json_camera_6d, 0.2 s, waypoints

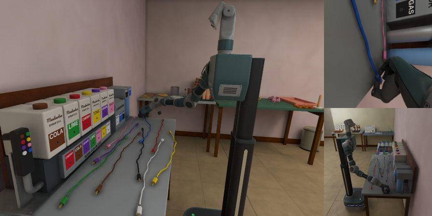R -182 84 1631, -34 60 72, -87 8 -48, 7, tips 17 30 107, 18 61 108, 7 43 74, -10 40 66, -21 39 60. Base. Camera 1290, 3 -97 -23
{"arm": {"position": [-0.182, 0.084, 1.631], "rotation": [0.347, 0.793, -0.501, -0.875, 0.081, -0.478], "gripper": 0.007, "thumb": [0.017, 0.030, 0.107], "index": [0.018, 0.061, 0.108], "middle": [0.007, 0.043, 0.074], "ring": [-0.010, 0.040, 0.066], "little": [-0.021, 0.039, 0.060]}, "base": [0.000, 0.000, 0.000]}

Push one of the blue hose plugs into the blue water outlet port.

{"arm": {"position": [-0.182, 0.084, 1.632], "rotation": [0.348, 0.792, -0.501, -0.875, 0.082, -0.477], "gripper": 0.003, "thumb": [0.018, 0.032, 0.105], "index": [0.019, 0.057, 0.106], "middle": [0.007, 0.044, 0.073], "ring": [-0.010, 0.040, 0.065], "little": [-0.021, 0.039, 0.060]}, "base": [0.000, 0.000, 0.000]}
